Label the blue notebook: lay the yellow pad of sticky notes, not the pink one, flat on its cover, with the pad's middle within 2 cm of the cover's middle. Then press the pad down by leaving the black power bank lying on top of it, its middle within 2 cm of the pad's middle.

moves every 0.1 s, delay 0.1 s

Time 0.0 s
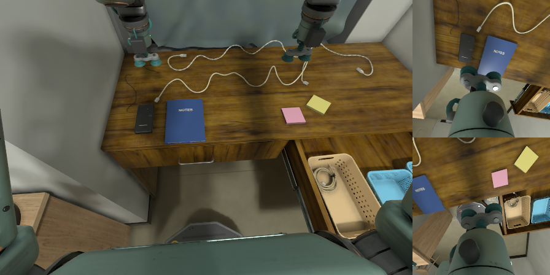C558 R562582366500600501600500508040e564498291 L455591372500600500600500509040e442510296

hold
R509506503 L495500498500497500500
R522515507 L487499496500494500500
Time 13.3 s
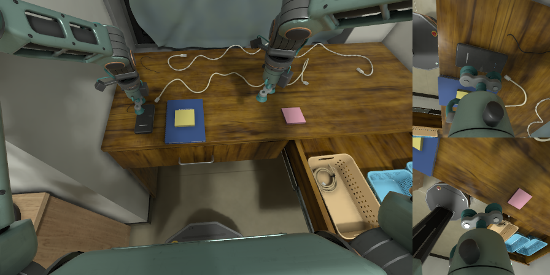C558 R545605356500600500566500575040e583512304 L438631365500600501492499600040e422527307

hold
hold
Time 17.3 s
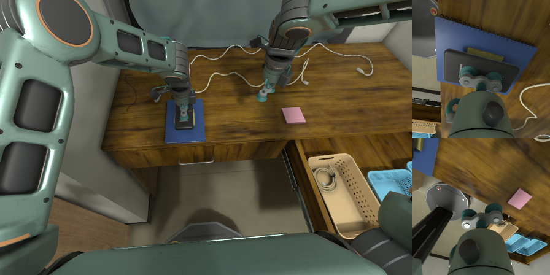C558 R545605356500600500566500575040e583512304 L478639364500600500491500600000e447535313

L499504500
hold
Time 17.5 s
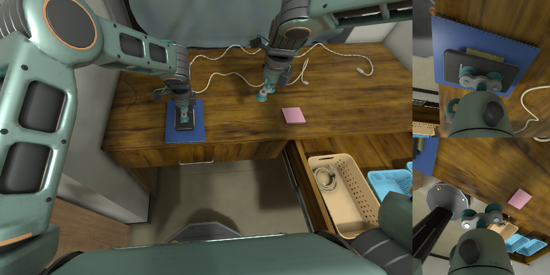C558 R545605356500600500566500575040e583512304 L478641364500600500491500600000e448536313

hold
hold
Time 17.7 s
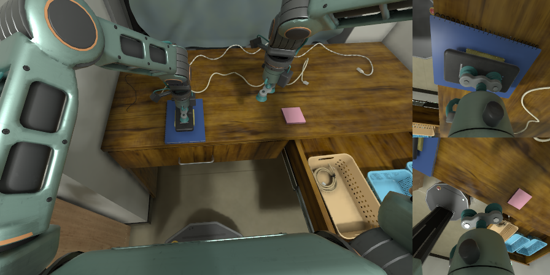C558 R545605356500600500566500575040e583512304 L478642364500600500491500600040e448536313

hold
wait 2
L500487499
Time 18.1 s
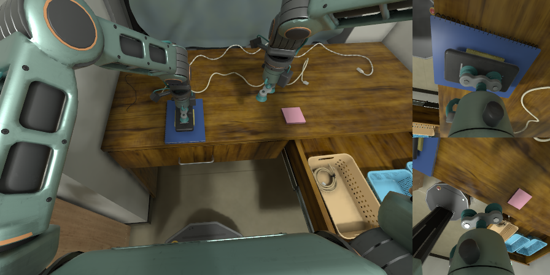C558 R545605356500600500566500575040e583512304 L478642364500600500491500600040e448536313

L500473498
L498463493
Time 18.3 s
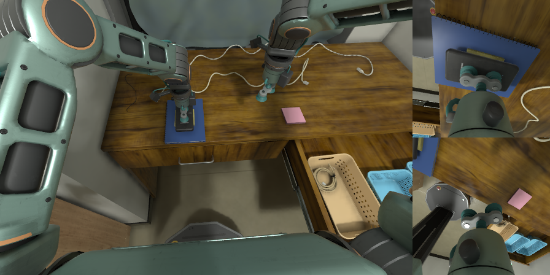C558 R545605356500600500566500575040e583512304 L478639364500600500491500600040e447535312

L496457487
L494455482
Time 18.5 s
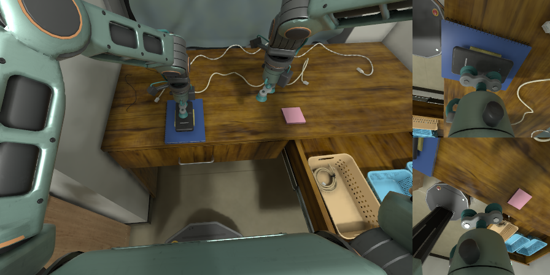C558 R545605356500600500566500575040e583512304 L478631363500600500491500600040e446529310

L494458479
L494464480
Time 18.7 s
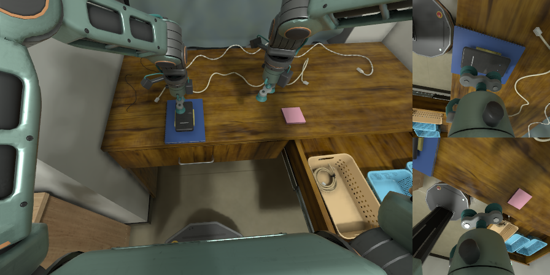C558 R545605356500600500566500575040e583512304 L476621359500600500491500600040e443521305

L495473484
L497485491
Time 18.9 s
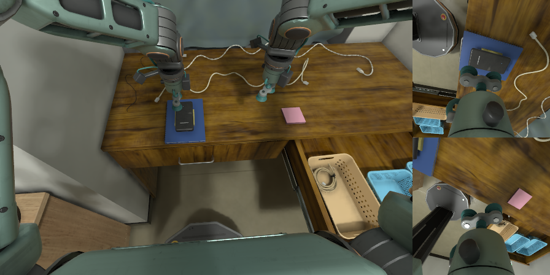C558 R545605356500600500566500575040e583512305 L475613355500600501491499600040e440514300

L499496497
L500500500
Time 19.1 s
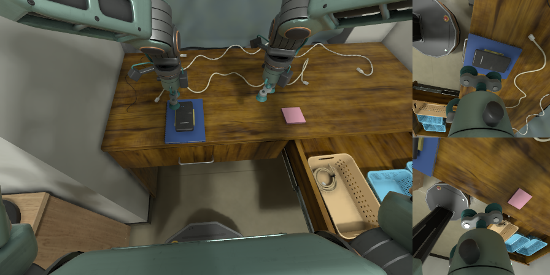C558 R545605356500600500566500575040e583512305 L474609352500600500491500600040e439511298

hold
hold
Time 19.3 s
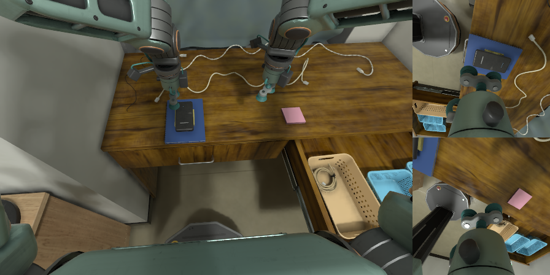C558 R545605356500600500566500575040e583512304 L474609352500600500491500600040e439511297

hold
hold
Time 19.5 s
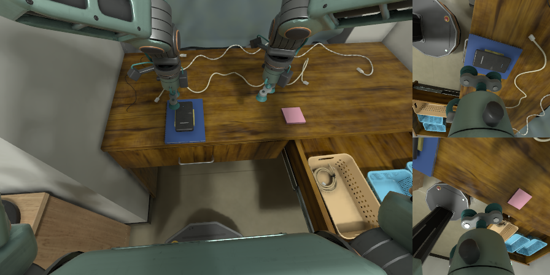C558 R545605356500600500566500575040e583512304 L474609352500600500491500600040e439511297

hold
hold
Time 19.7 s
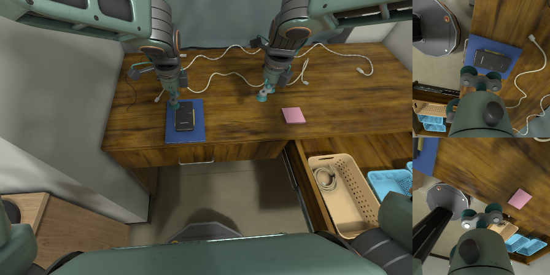C558 R545605356500600500566500575040e583512304 L474609352500600500491500600040e439511297

hold
hold
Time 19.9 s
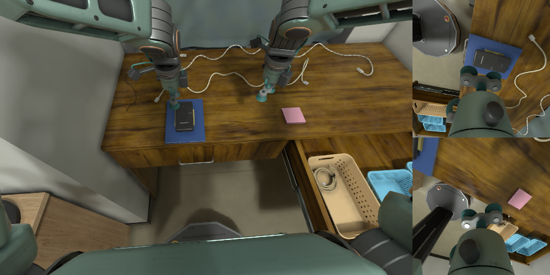C558 R545605356500600500566500575040e583512304 L474609352500600500491500600040e439511297

hold
hold
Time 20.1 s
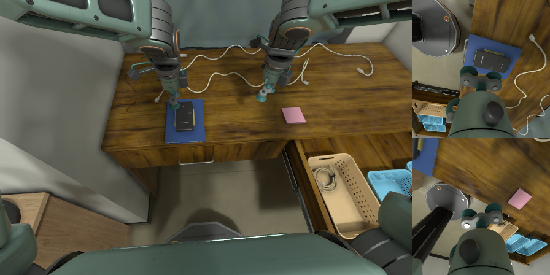C558 R545605356500600500566500575040e583512304 L474609352500600500491500600040e439511297

hold
hold
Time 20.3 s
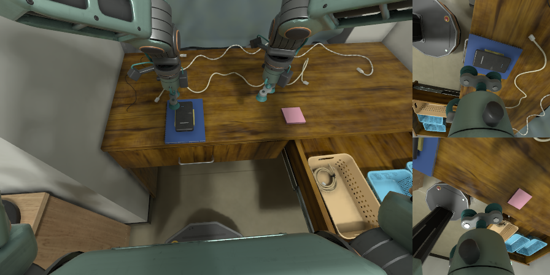C558 R545605356500600500566500575040e583512304 L474609352500600500491500600040e439511297

done
